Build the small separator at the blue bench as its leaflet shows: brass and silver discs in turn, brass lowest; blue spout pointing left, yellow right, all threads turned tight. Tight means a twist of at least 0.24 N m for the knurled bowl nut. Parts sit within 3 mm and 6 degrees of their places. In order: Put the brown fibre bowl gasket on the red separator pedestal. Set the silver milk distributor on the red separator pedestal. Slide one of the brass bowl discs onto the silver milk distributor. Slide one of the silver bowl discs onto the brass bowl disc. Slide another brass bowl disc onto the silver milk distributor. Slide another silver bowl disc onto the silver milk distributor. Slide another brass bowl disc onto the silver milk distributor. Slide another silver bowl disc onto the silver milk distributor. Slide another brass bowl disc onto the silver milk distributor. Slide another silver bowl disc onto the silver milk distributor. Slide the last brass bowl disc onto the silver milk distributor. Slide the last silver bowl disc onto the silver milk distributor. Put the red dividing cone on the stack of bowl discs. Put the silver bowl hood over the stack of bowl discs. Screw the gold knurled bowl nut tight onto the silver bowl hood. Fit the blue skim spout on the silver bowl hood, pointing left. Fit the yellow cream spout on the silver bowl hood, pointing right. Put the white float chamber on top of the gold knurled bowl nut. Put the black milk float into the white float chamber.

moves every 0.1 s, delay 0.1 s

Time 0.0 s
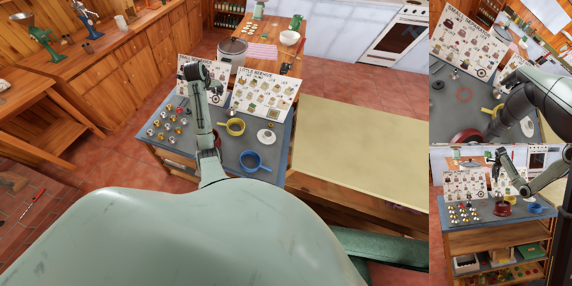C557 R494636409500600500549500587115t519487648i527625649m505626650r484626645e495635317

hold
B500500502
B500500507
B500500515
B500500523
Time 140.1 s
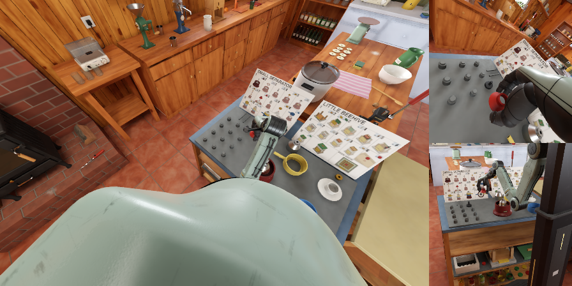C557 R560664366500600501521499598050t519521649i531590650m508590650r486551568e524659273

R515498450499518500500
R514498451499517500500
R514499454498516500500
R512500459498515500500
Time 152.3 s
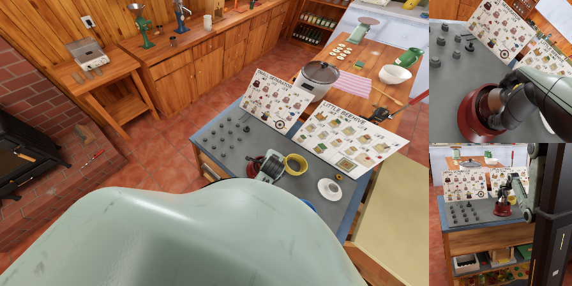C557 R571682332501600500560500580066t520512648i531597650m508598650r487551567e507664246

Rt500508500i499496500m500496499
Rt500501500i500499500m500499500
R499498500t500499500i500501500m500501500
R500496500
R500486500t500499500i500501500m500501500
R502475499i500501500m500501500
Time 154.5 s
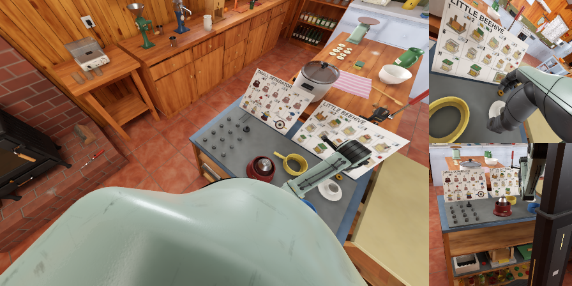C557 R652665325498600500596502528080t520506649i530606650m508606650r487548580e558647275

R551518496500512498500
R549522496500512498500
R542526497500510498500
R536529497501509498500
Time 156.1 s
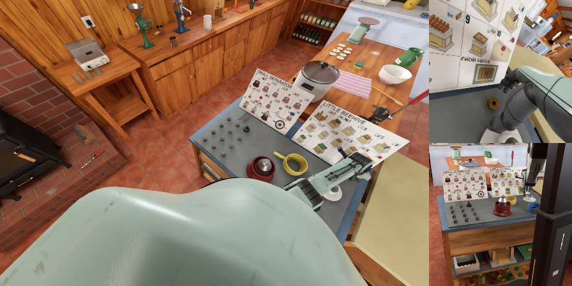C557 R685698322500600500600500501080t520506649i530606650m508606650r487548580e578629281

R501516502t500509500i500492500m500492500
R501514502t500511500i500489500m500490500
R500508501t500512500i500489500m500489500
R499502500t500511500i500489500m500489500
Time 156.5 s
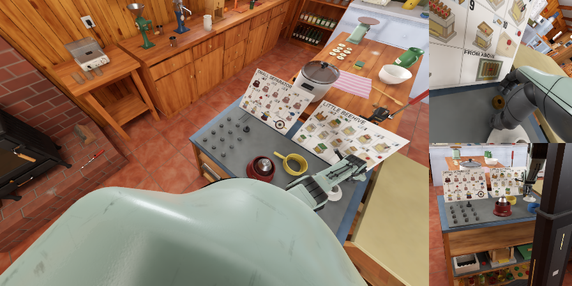C557 R686704323500600500600500501058t520517649i530594650m508595650r487548580e580626282

Rt500508500i500495500m500495500
R500500500t500502500i500496500m500495500
Rt500502500
Ri500498500
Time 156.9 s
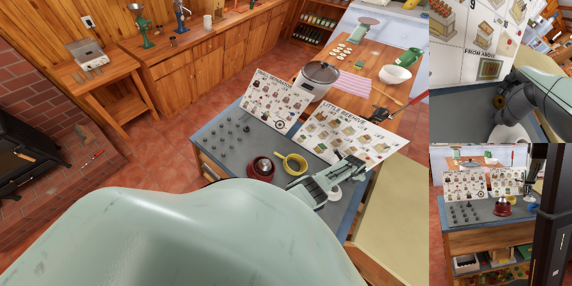C557 R685704323500600500600500501044t520524649i530587650m508587650r487548580e580626282

Rt500506499i500496500m500496499r500500497
Rt500509498i500495499m500494498r500500496
Rt500509498i500494499
Rt500507499i500495499m500496499r500500496
Rt500495502i500500501m500502502r500500504
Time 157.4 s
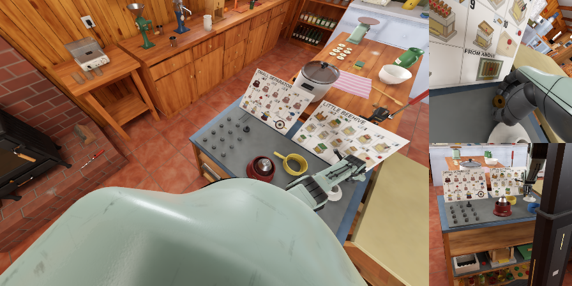C557 R685704323500600500600500501031t520532647i530582649m508582649r487548576e580626282

Rt500496501i500503501m500502501r500500504
Rt500500501i500501500m499500500r500500503
Rt500508498i500496499m500495498r500501497
Rt501510498i500494499m500494499r500500496
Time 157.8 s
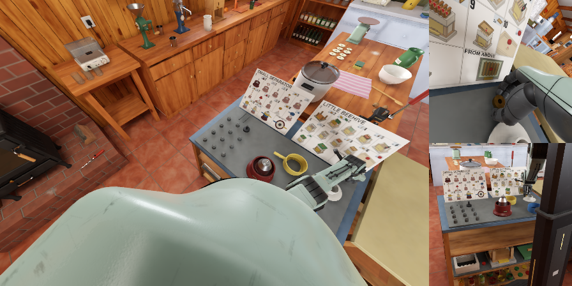C557 R685704323500600500600500501034t520530648i530583650m508583649r487548579e580626282

Rt500500501i500499501m500501501r500500502
Rt500499501i500502501m500501501
Rt500504500i499500500m500499500r500500501
Rt501509498i500497499m500497499r500500496
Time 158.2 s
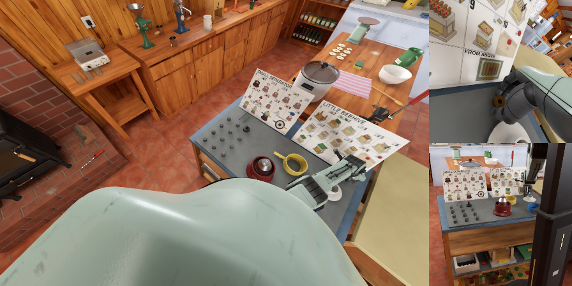C557 R686704323500600500600500501031t520532649i531581650m508582650r487548579e580626282

Rr500500496
Rt500509498i500495499m500495499r500500496
Rr500500497
Rm500495499r500500497
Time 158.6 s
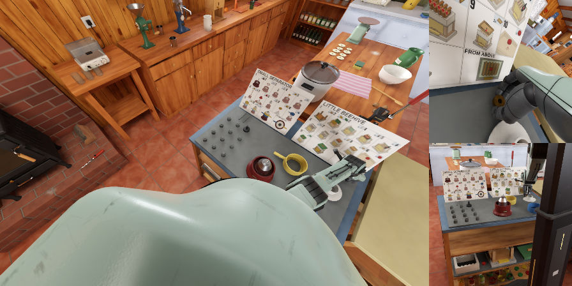C557 R685704323500600500600500501028t520534648i531581650m508582650r487548575e580626282

Rr500501497
Rr500501497
Rr500501497
R500496500e499497500
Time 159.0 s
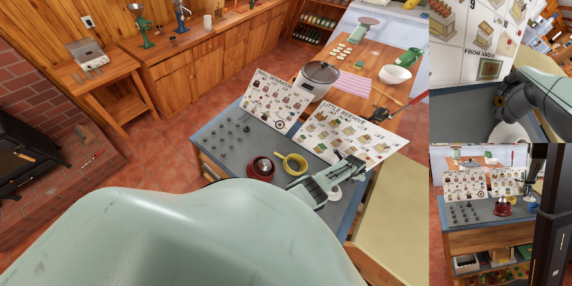C557 R685704323500600500600500501028t520534648i531580650m508581650r487549571e580626282

R500488500t501509498r500501498e499489500
R500480500e499483499
R500474500e498483499
R499476500m500495498r500502499e498484499
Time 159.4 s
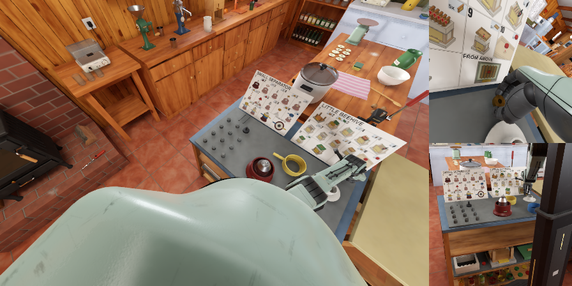C557 R685703323500600500600500501028t520534648i531580650m508581650r487550568e579626282

R499480500e499482500
R500482500e500480500
R501481500e500480500
R500482500e500481500
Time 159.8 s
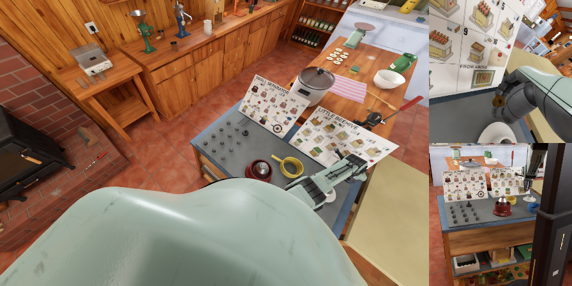C557 R685703323500600500600500501028t520534648i531580650m508581650r487552567e579626281

R499482500e500481500
R500485500e501479500
Re502485501
hold
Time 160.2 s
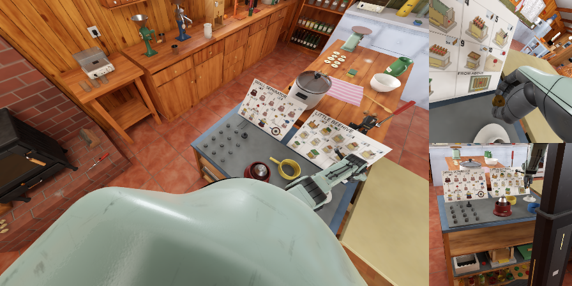C557 R686704323500600500600500501028t520534648i531580650m508581650r487552567e580626282

hold
hold
hold
R496488500500498500500
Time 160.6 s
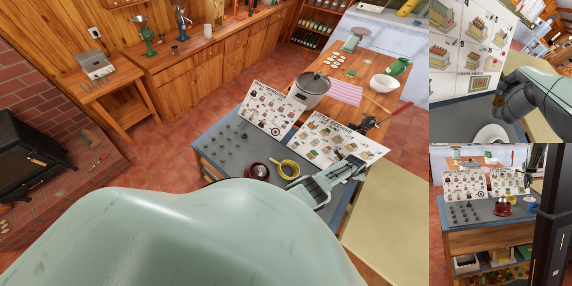C557 R685704323500600500600500501028t520534648i531580650m508581650r487552567e580626282

R492478500500496500500
R485477501500493500500
R479480501500490500500
R475482502500489500500
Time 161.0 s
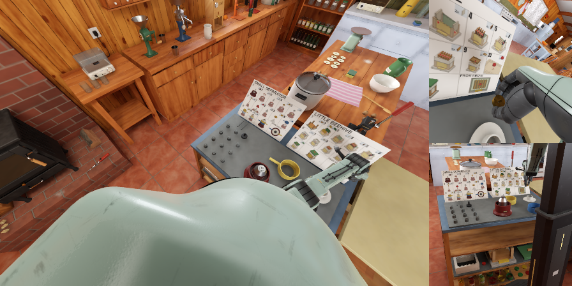C557 R682697323500600500600500507028t520534648i531580650m508581649r487552567e575633279

R471483502500486500500
R465485503500483501500
R462488503500482501500
R462490503500482501500
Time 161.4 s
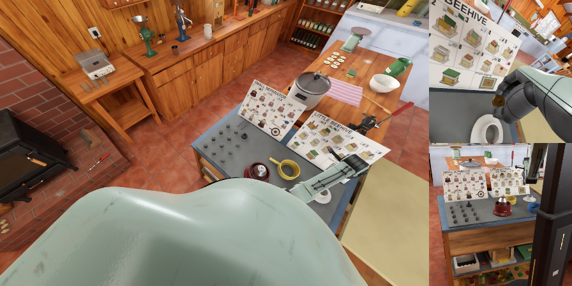C557 R667689324501600500595499531028t520534648i531580650m508581649r487552567e561646273

R462492503500482501500
R462493503500481501500
R462494503500481501500
R462494503500482501500
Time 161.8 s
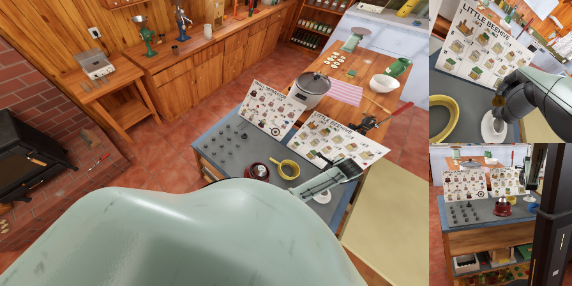C557 R650685325501600500583499556028t520534648i531580650m508581649r487552567e551652268

R461495503500482502500
R461496503500481502500
R462497503500481501500
R462497503500482501500
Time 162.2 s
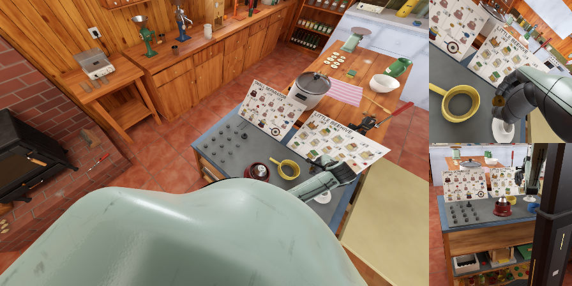C557 R633683326501600500564499577028t520534648i531580650m508581649r487552567e543656264

R462497504500482501500
R461498504500481501500
R461498503500481502500
R462498503500482502500
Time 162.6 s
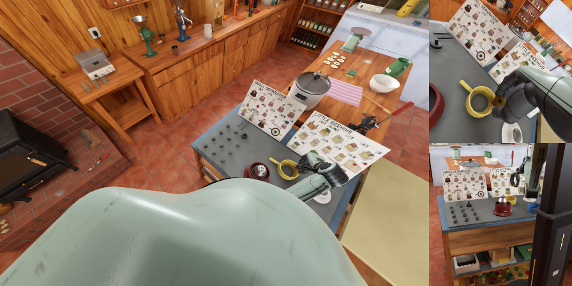C557 R616682328501600500540499591028t520534648i531580650m508581649r487552567e536659262

R462499503500482501500
R462499503500481501500
R462499503500481501500
R462499503500482501500
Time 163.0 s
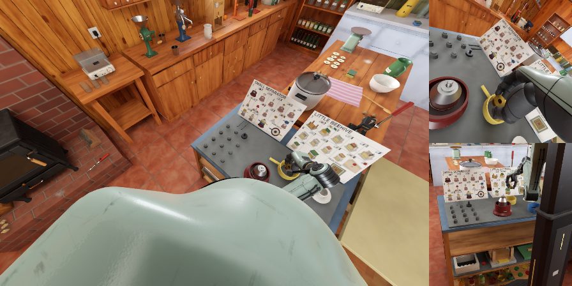C557 R599682329501600500513500599028t520534648i531580650m508581649r487552567e531661260

R462500503500482501500
R463499503500482501500
R463500503500482501500
R465500503500483501500
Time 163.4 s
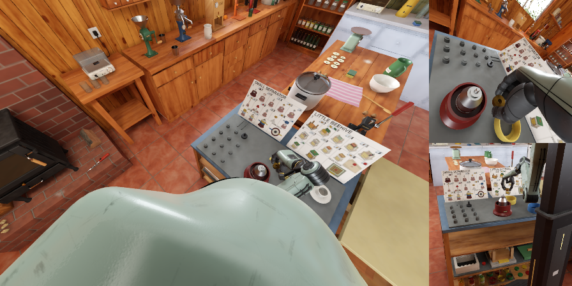C557 R583681330501600501486500599028t520534648i531580650m508581649r487552567e525662258

R471500503500486501500
R477500502499489501500
R487500501500494501500
R496500500500498501500
